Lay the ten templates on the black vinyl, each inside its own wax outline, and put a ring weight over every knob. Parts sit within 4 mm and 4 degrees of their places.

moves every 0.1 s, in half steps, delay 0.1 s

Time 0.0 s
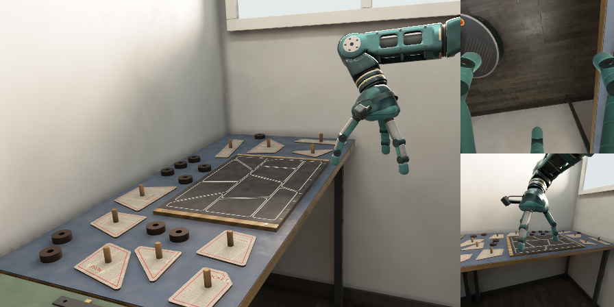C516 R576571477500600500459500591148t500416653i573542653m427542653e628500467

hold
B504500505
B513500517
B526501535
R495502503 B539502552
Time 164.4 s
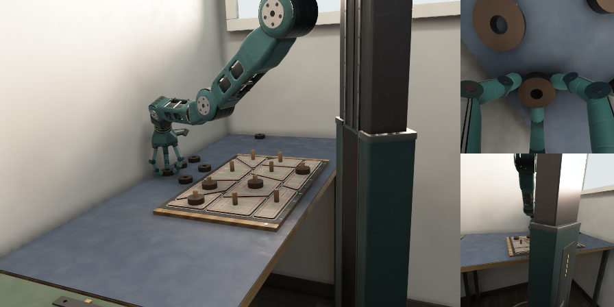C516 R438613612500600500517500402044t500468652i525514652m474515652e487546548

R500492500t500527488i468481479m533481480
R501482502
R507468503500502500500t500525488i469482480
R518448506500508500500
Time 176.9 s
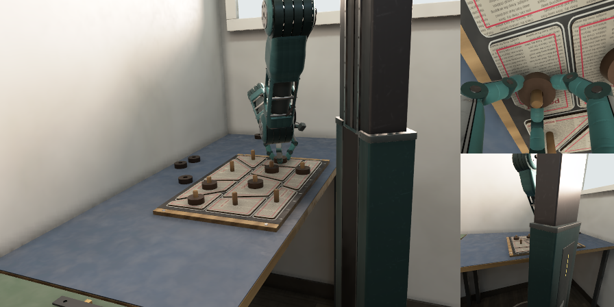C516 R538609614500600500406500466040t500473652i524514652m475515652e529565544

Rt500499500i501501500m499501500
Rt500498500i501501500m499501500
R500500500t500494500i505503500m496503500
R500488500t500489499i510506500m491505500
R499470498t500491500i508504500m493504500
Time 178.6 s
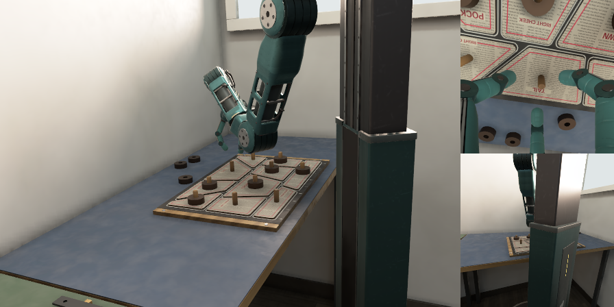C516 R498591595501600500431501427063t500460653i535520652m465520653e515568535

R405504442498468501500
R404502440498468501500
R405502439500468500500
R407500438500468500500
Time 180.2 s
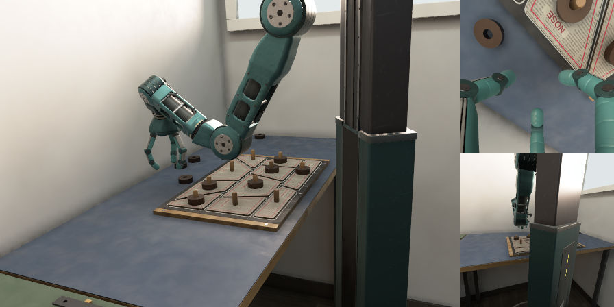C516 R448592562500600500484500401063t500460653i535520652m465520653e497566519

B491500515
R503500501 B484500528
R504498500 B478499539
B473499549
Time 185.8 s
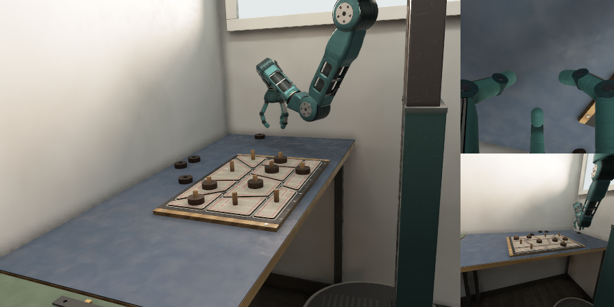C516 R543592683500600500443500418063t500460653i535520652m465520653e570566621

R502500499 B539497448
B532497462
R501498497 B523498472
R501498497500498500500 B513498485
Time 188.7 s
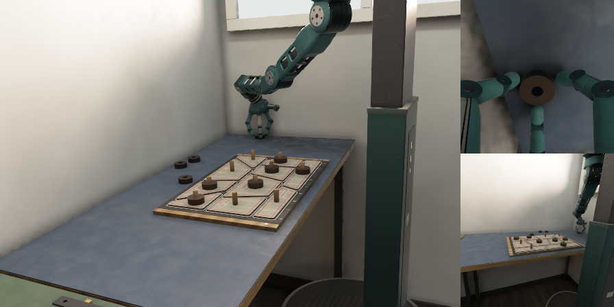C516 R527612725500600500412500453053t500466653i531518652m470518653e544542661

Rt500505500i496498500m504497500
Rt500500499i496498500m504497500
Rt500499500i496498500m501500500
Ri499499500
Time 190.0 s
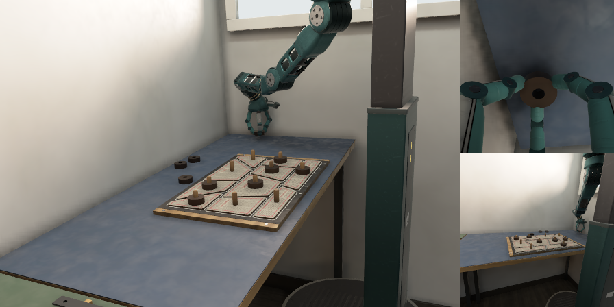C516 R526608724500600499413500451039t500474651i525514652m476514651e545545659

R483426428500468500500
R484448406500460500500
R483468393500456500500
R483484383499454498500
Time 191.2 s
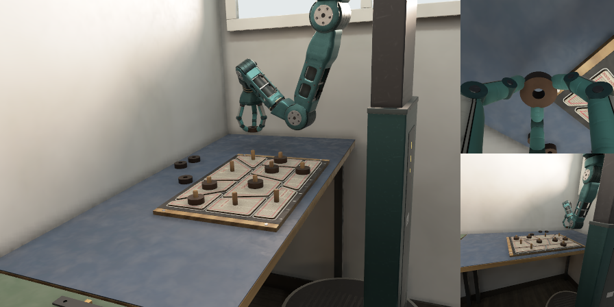C516 R517590662500600501483501402039t500474651i525514652m476514651e558573615

R491508383498452501500i467482479m533483480
R492516389498454501500i467482479m533483480
R494522400497458499500i467482479m533484480
R497526427497470499500i467482479m533484480
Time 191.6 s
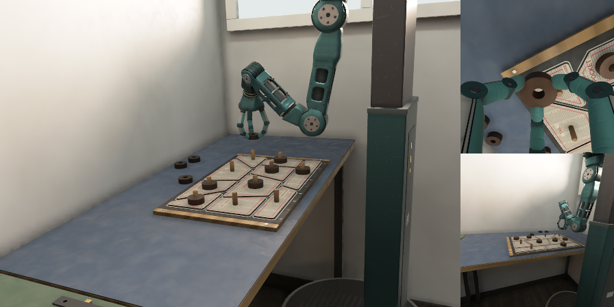C516 R516592641500600501512501401039t500474651i525514652m476514651e568576605

R496524455498482501500i467482479m533484480
R497516480498492501500i467482479m534484480
Ri467482479m534484480
Ri467482479m534484480
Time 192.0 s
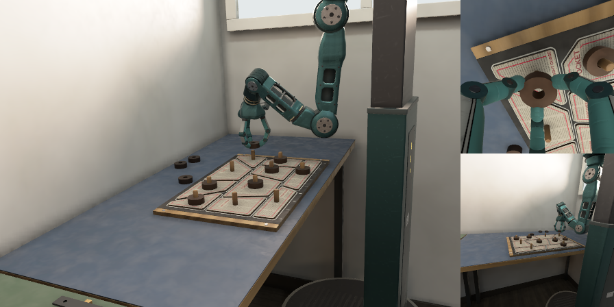C516 R515597627500600500531500405039t500474651i525514652m476514651e574577602

Ri467482479m534484480
Ri467482479m534484480
R497502502i467482479m534484480
R495508503i467482479m534485480
R497514502i466482479m534485480
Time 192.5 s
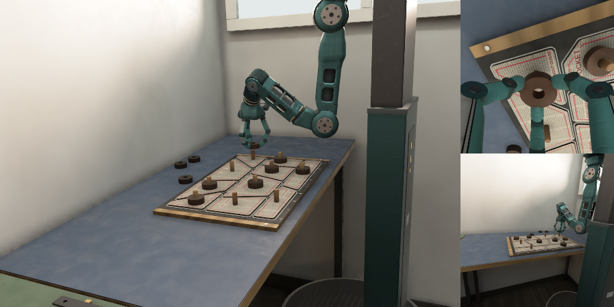C516 R515597627500600500532500405039t500474651i525514652m476514651e574577602

R498518501i466482479m534485480
R499528498i466482479m534485480
R500536500i466482479m534485480
R502536499i466482479m534485480
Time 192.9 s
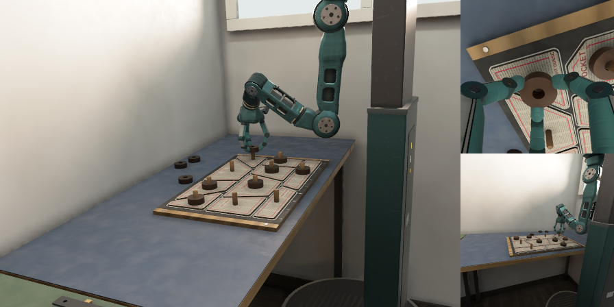C516 R514601628500600500531500405039t500474651i525514652m476514651e576577602

R500530500i466482479m534485480
R500518500i466482479m534485480
R500510500i466482479m534485480
Ri466482479m534485480
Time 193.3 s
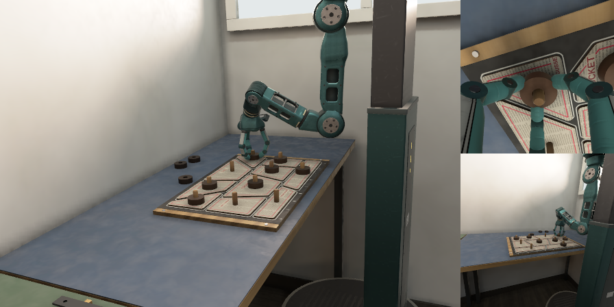C516 R514608627500600500532500405039t500474651i525514652m476514651e579577602

Ri466482479m534486480
Rt500525488i466482479m534486481
Ri466482479m534486481
R500500500t500520492i473486486m527488487
Rt500507498i490495497m510496497
R500502500t500499500i501500500m499500500
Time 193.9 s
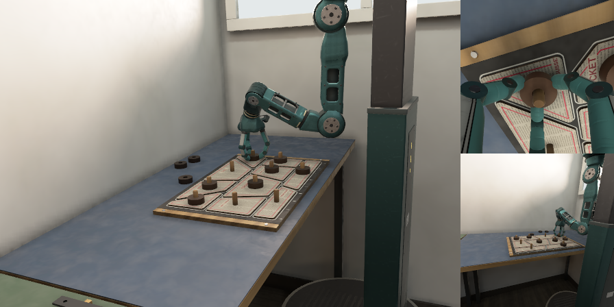C516 R514608627500600500531500405039t500473651i525514652m476514652e580577602

Rt500499500
Rt500498500i501501500m499501500
Rt500498500i501501500m499501500
R500500500t500494500i504503500m495503500
R500488500t500491500i509505500m492505500
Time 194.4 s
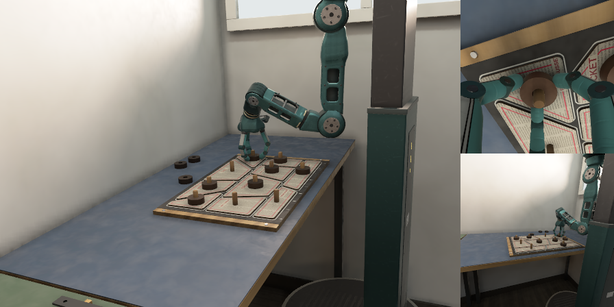C516 R514609627500600500531500405045t500470652i527516652m474515652e580577601

R498472501t500492500i506504500
R489448505
R475430509501500502500
R456428513
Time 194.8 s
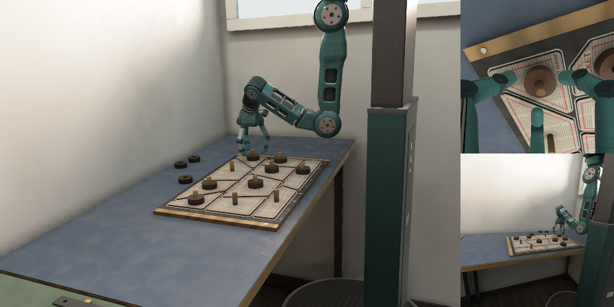C516 R513601628500600500531500405062t500461652i534520652m466520652e576577602

R442442520
R423466527
R410486533
R402502535
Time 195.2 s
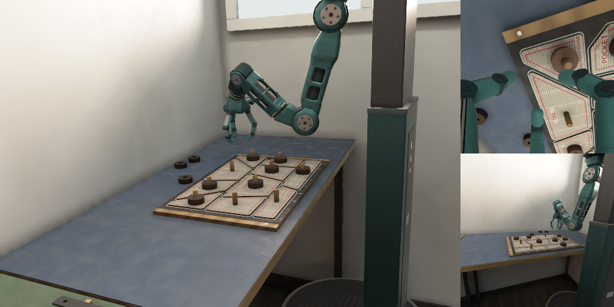C516 R500591632499600500531500405062t500461652i534520652m466520652e559574605

R399512535
R397518536
R400520536
R406522535
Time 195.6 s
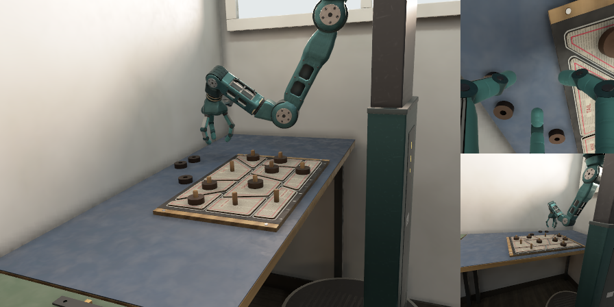C516 R479594640500600500531500405062t500461652i534520652m466520652e543568610

R413528531501500502500
R427542527
R443554522500502500500
R464550513
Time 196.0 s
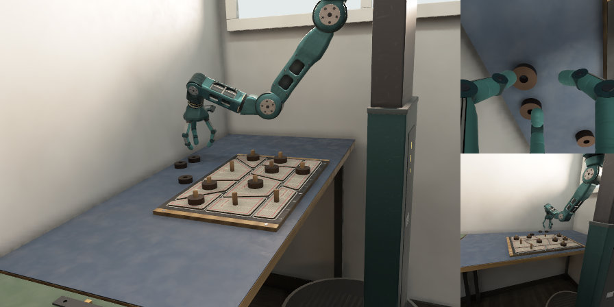C516 R462601646501600500531500405062t500461652i534520652m466520652e531560614

R476534508
R490518504
hold
hold
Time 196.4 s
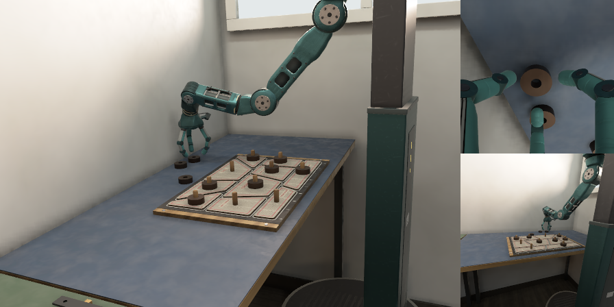C516 R458606648501600500531500405062t500461652i534520652m466520652e527557615

hold
R500512500t500502500i498499500m502499500
R498524501t500504500i496498500m504498500
R500530500
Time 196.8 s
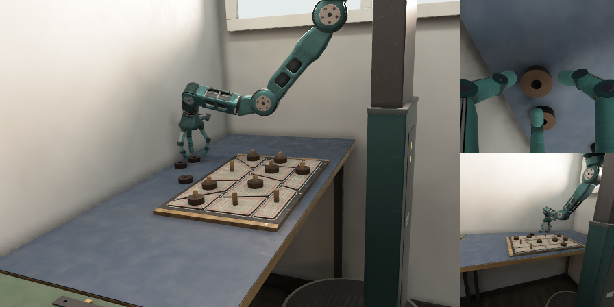C516 R458608648500600500531500405061t500462652i534519652m466519652e527557615

R500526500t500504500i496498500m504498500
R500518500t500504500i496498500m504498500
Rt500504500i496498500m504498500
R500500500t500504500i496498500m504498500
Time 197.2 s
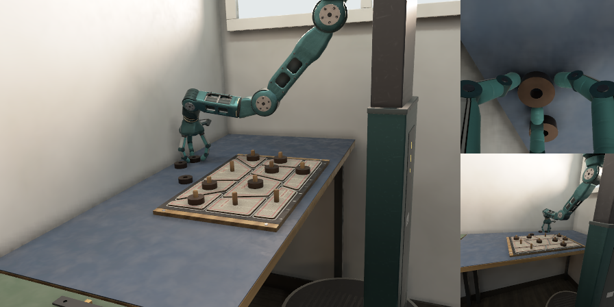C516 R458613648500600500531500405050t500467652i529517652m471517652e527558615

Rt500504500i496498500m504498500
Rt500499500i496498500m504498500
Ri496498500m499500500
Rt500506499i494496498m507496498
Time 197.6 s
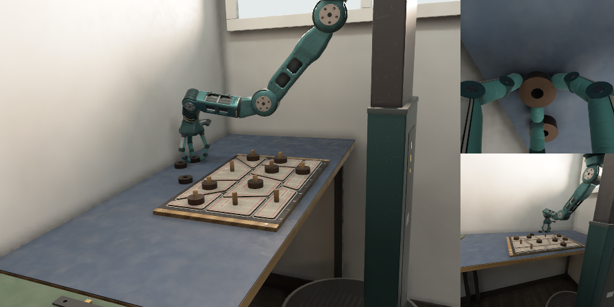C516 R458613648500600500531500405044t500469652i526515652m474515652e527558615

Rt500518494i481489491m520489491
R500498500t500527488i470483481m532482481
R500492500t500527487i467481479m533481479
R501480497501498502500
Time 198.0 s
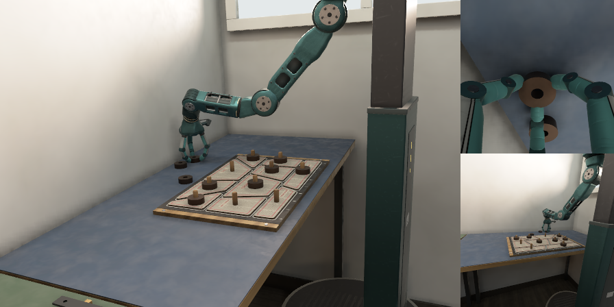C516 R458613648500600500531500405039t500472652i524514652m476514652e527558615

R502464492m532482480
R508438476500496500500
R515418460500494500500
R525422446500492500500
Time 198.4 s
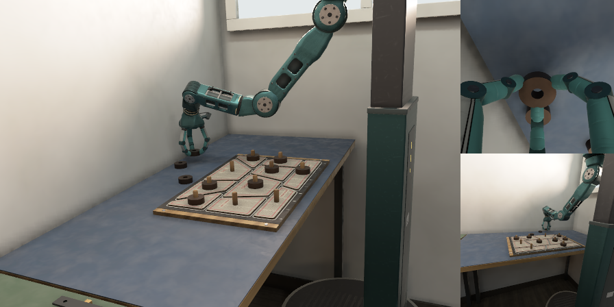C516 R459603645500600500533500406039t500472651i524514652m476514651e528559614

R536440437500492500500
R551466423501490497500
R564484410501488497500
R572498403499486498500m532483480
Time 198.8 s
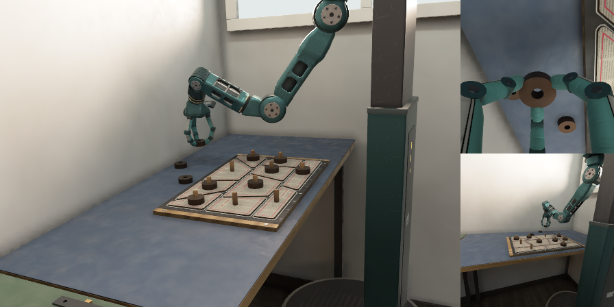C516 R467593631500600501539501408039t500472651i524514652m476514651e532562608

R573502405499486498500m532483480
R574506407499484498500i467482479m532483480
R575506408499484498500i467482479m532483481
R574510414497486499500i467482479m532483481
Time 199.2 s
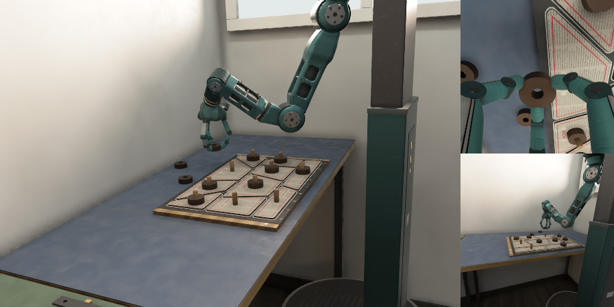C516 R482593611500600501548501413039t500472651i524514652m476514651e545570600

R569512422497486499500m532483481
R552516444499488498500m533484481
R531518466m533484481
R512514485m533484481
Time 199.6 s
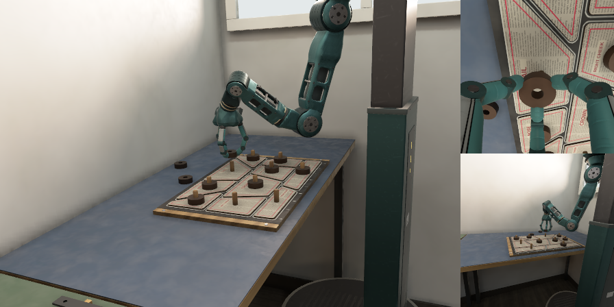C516 R495596597500600501556501417039t500472651i524514652m476514651e558574596

Ri467482480m533484481
R498500501500498500500i467482480m533484481
Ri467482479m533484480
Ri467482479m533484481
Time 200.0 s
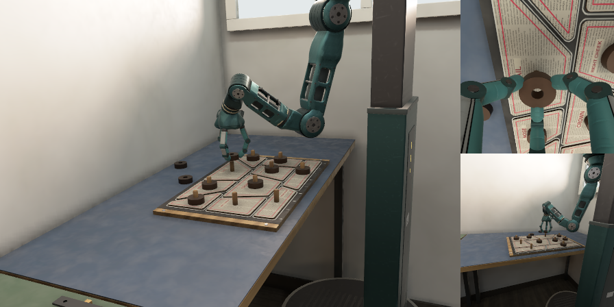C516 R495598596500600501557500418039t500472651i524514652m476514651e560574596

Ri467482480m533484481
R498500501i467482480m533485481
R497504502i467482479m533485480
R498510501i467482479m533485480
R500516500i467482480m533485481
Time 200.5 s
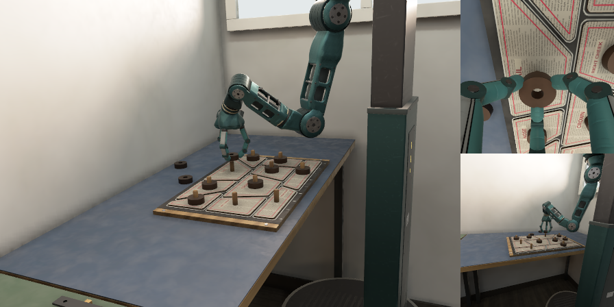C516 R495598597500600500557500418039t500472651i524514652m476514651e560574596

R502528499i467482480m533485481
R502538499i467483480m533485481
R502538499i467483479m533485480
R501528497i467483479m533485480
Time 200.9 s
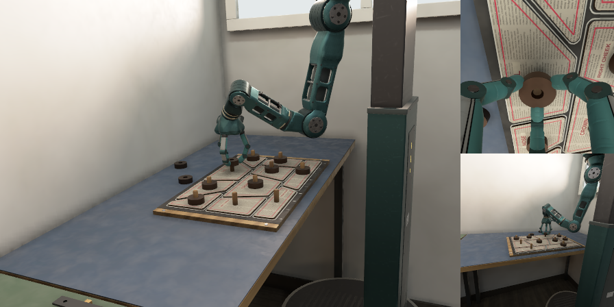C516 R495604596500600500557500418039t500472651i524514652m476514651e562575597

R501518497i467483480m533486481
R500510500i467483480m534486481
Ri467483480m534486481
Ri467483479m534486480
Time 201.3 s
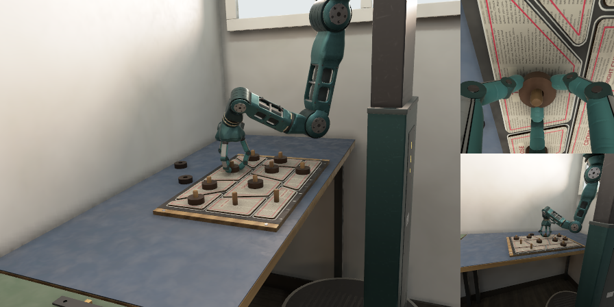C516 R495608596500600500557500418039t500472651i524514652m476514651e564575597

Ri467483479m534486481
Ri467483479m534486481
R500500500t500520492i474486486m526488487
Rt500507498i490495497m510496497
R500502500t500499500i501500500m499500500
Rt500499500
Rt500499500i501501500m499501500
Rt500498500i501501500m499501500
R500498500t500494500i505503500m495503500
